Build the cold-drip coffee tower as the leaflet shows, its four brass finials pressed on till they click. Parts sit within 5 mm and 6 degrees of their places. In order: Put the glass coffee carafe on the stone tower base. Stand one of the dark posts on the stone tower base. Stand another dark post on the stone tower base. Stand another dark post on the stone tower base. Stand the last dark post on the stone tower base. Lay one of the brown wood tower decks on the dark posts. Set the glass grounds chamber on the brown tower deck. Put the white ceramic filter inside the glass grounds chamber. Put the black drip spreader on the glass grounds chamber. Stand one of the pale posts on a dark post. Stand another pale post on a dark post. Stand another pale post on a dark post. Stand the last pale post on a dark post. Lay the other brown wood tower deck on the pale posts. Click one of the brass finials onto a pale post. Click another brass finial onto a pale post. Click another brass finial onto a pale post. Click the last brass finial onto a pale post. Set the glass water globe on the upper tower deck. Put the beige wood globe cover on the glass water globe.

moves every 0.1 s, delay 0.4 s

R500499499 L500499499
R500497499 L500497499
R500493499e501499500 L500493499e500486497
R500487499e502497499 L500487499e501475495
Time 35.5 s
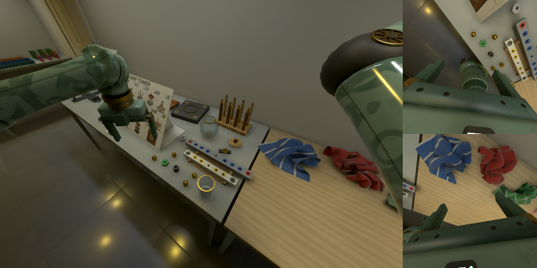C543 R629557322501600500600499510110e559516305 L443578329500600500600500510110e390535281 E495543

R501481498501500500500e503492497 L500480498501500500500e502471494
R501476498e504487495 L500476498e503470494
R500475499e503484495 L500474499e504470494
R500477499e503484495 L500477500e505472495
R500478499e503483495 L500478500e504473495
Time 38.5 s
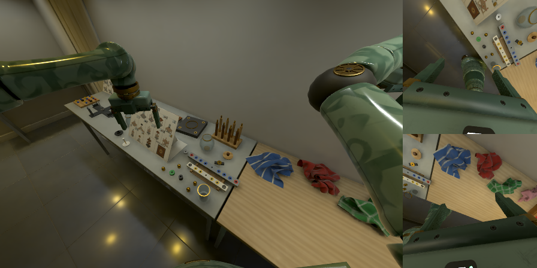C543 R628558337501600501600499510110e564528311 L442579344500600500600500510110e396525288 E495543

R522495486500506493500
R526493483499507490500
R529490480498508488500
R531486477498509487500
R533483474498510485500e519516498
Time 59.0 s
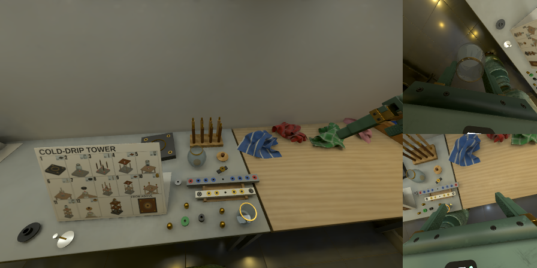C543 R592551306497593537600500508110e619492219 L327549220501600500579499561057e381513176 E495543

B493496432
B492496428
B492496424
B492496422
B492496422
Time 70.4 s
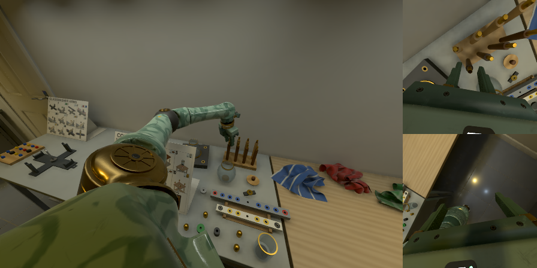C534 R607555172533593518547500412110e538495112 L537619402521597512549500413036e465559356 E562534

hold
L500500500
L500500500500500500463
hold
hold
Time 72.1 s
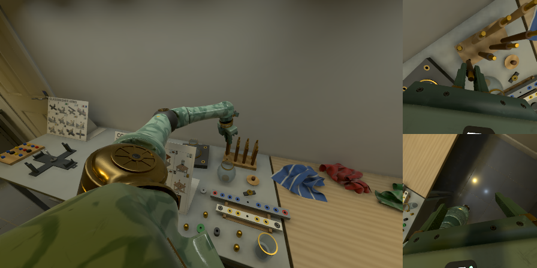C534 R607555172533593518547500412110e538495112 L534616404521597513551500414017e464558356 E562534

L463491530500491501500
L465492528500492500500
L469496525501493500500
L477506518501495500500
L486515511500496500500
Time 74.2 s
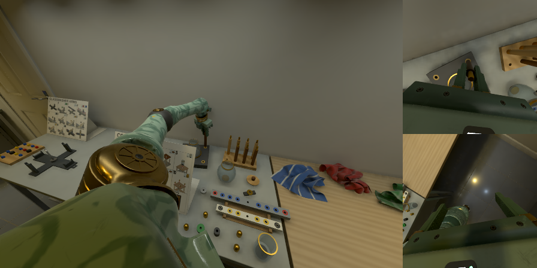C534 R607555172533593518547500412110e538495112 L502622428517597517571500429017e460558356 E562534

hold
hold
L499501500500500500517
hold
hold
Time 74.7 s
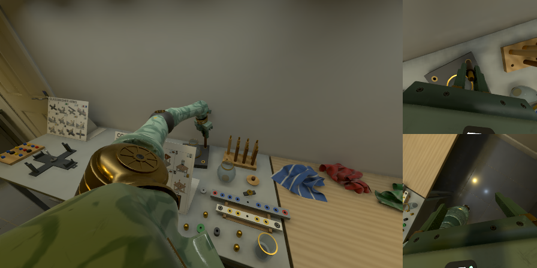C534 R607555172533593518547500412110e538495112 L503625428517597517571500429017e461560356 E562534

hold
L500493499e497493501
L500484499
L500472500
L500460500
L503458498500501500500
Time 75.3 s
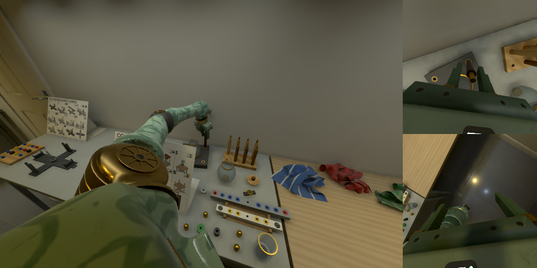C534 R607555172533593518547500412110e538495112 L502625428517597517571500429034e461560355 E562534

L510466493500502500500
L521477486500503500503
L532487479500505500500
L540492473500507500500
L544493470500508500500
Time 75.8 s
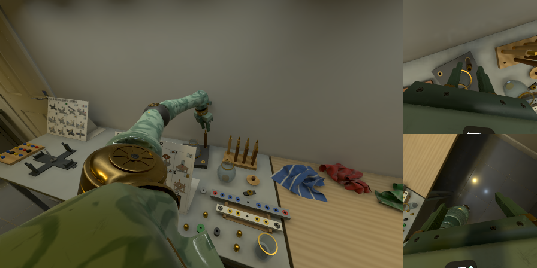C534 R607555172533593518547500412110e538495112 L503609428517597517570500429034e457553356 E562534

L545493469499508500500
L545493469499507500500
L544494470500507500500
L542495472500507500500
L536501476500506500500
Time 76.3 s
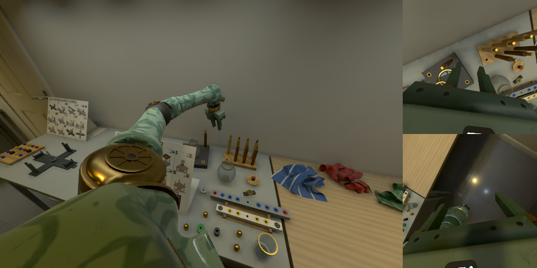C534 R607555172533593518547500412110e538495112 L521602416519597516563500422037e460552357 E562534

L526511482500505500500
L515517489
L506519496e503504499
L501515499
L500507500
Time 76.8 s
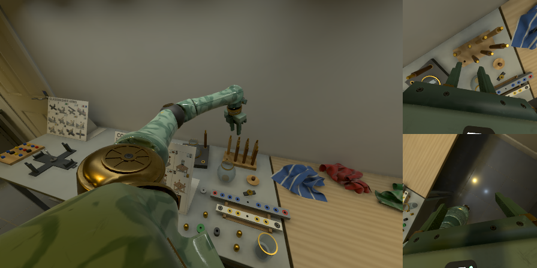C534 R607555172533593518547500412110e538495112 L544600401520597513552500415037e472554357 E562534

hold
hold
hold
L499508499
L500519499
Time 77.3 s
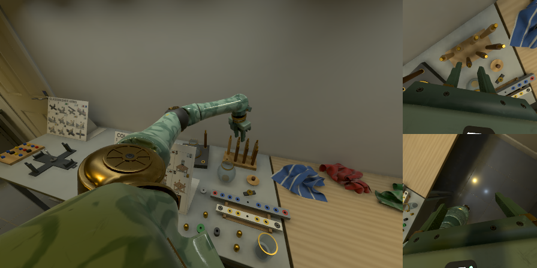C534 R607555172533593518547500412110e538495112 L548608399521597512550500414037e474557356 E562534

L500526500
L500528500
L499528500
L499526499
L500519499
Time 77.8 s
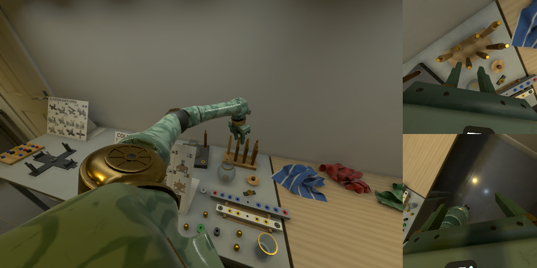C534 R607555172533593518547500412110e538495112 L548613398521597512550500414037e474558356 E562534

L500512500
L500505500
hold
hold
L500499500500500500463
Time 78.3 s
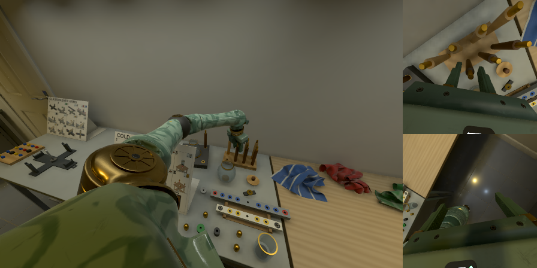C534 R607555172533593518547500412110e538495112 L548626398521597512550500414037e476564355 E562534

hold
hold
L499500500
hold
hold
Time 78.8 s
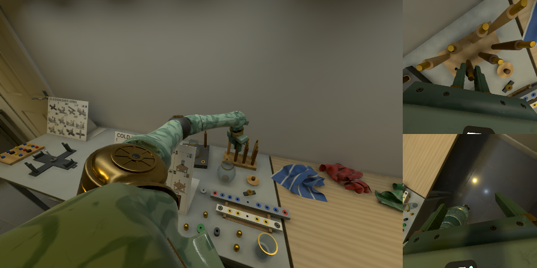C534 R607555172533593518547500412110e538495112 L548627398520597512550500414017e476564354 E562534

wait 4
L500490500
L499478501
L495463502500499500500
L488455505500497500500
L476457511500493500500
L464465516500490500500
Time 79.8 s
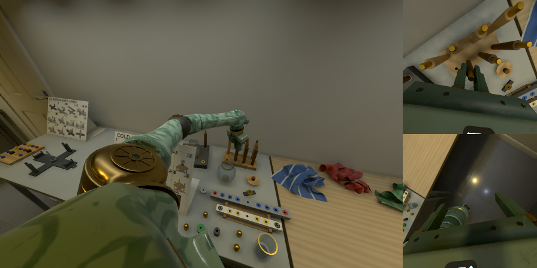C534 R607555172533593518547500412110e538495112 L548624398520597512550500414017e476564355 E562534

L456473519499488500500
L452478521499487500500
L451480522500486500500
L451480521500486500500
L452481521500486500500
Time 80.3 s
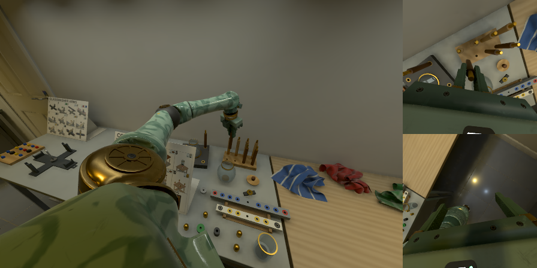C534 R607555172533593518547500412110e538495112 L536604404519597515560500420017e466555357 E562534

L451481521500487500500
L451480522500487501500
L451481522500486501500
L451485522500485500500
L450491522500486500500
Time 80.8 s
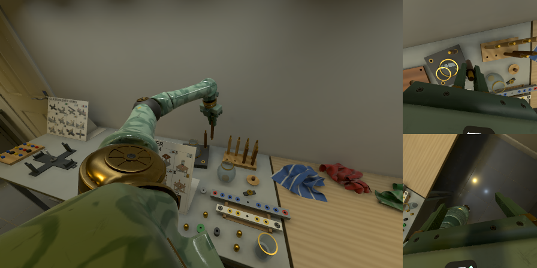C534 R607555172533593518547500412110e538496112 L509593415515597519579500438017e450548355 E562534

L452504520500487501500
L457518518501488501500
L467533514501490500500
L477545510500493500500
L488550505
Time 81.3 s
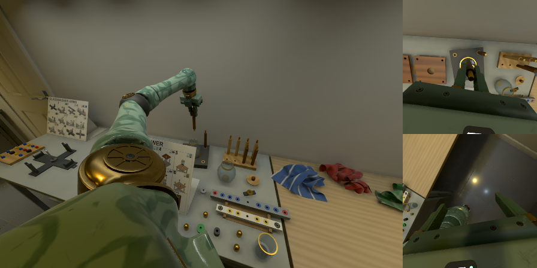C534 R607555172533593518547500412110e538496112 L482586427510597522592499461017e442544353 E562534

L495548501500499500500
L498537499
L499524499
L500512499
hold
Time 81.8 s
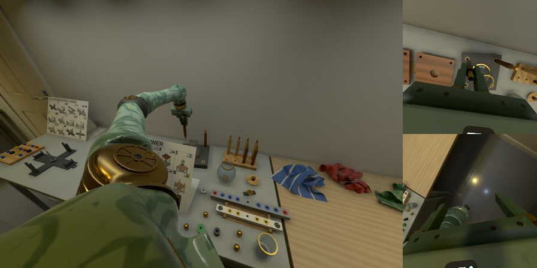C534 R607555172533593518547500412110e538495112 L469607432507597523596500473017e440546352 E562534

hold
hold
hold
hold
L501499500
hold
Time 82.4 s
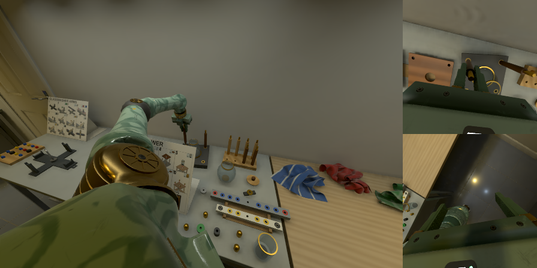C534 R607555172533593518547500412110e538495112 L468616432507597523596500473017e442549353 E562534

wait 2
L500505499
L499512498
L499513499
L500511500
L500511499
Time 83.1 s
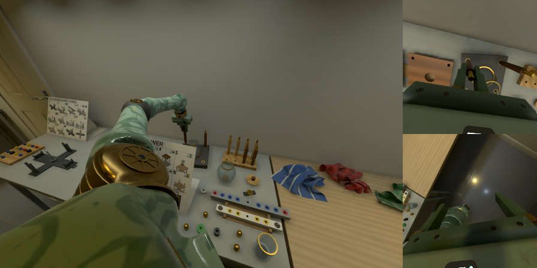C534 R607555172533593518547500412110e538495112 L469616432507597523596500473017e442549353 E562534

L499511499
hold
L500501500
hold
hold
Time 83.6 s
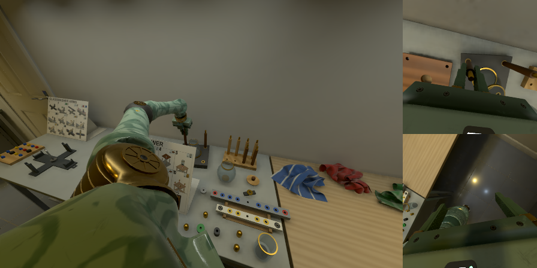C534 R607555172533593518547500412110e538495112 L468623432507597523596500473017e443551353 E562534

L500500500500500500517
hold
hold
hold
L500494499
L500485499
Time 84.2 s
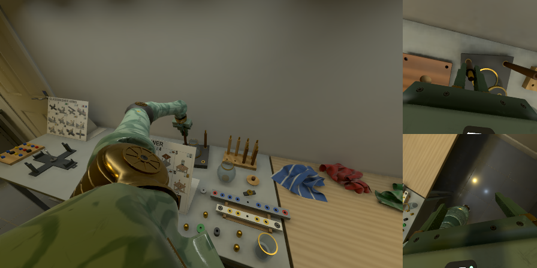C534 R607555172533593518547500412110e538495112 L468624432507597523596500473018e444552353 E562534

L500472500
L500461500
L503459499
L509467496500502500500
L520478492500505500503
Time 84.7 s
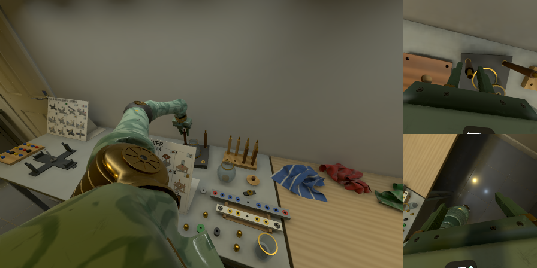C534 R607555172533593518547500412110e538495112 L468622432507597523596500473034e443550353 E562534

L533488487500508500500
L543494482500511500500
L548496480500512500500
L549496479500512500500
L549496479500512500500e516505506
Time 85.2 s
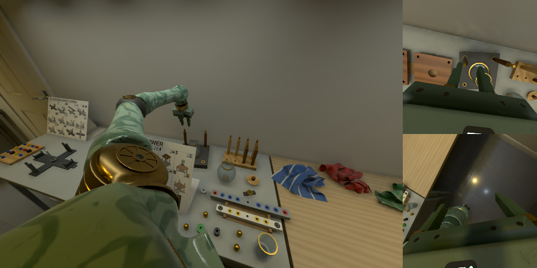C534 R607555172533593518547500412110e538495112 L473604430507597523595500470037e440545352 E562534

L549497480500512500500e519503506
L550496480500512499500e522505506
L550496479500512499500
L549497479500512500500
L549496479500512500500
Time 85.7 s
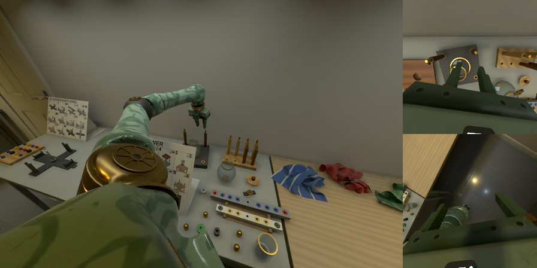C534 R607555172533593518547500412110e538495112 L498601420511597521587501450037e445547354 E562534

L550496479500513500500
L549496479500512500500
L549496479500512500500
L548497480500512500500
L546498481500511499500
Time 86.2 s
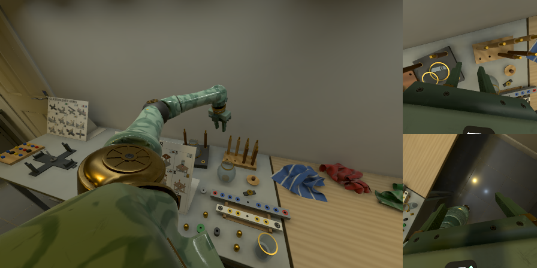C534 R607555172533593518547500412110e538495112 L526600409516597518573500432037e459551357 E562534

L538503484500509499500
L528512488500507500500
L516519493500504500500
L506520497
L501514499
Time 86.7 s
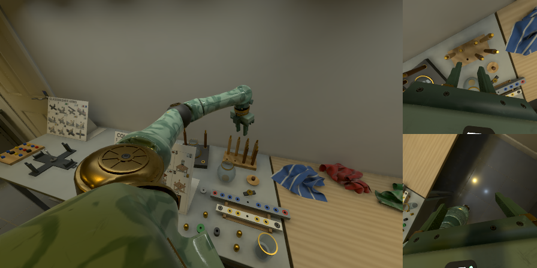C534 R607555172533593518547500412110e538495112 L552598399520597514556500417037e479554356 E562534

L500506499
L500501500
L499500500500501500500
hold
hold
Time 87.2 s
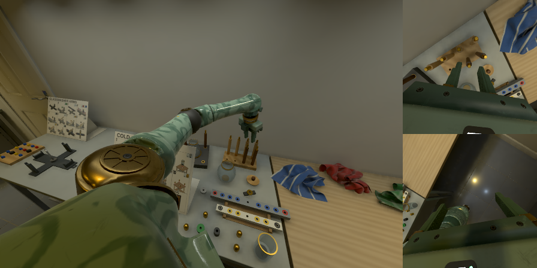C534 R607555172533593518547500412110e538495112 L561607395521597512551500414037e486557354 E562534

L499509500
L498519499
L499526499
L500529500
L500529500
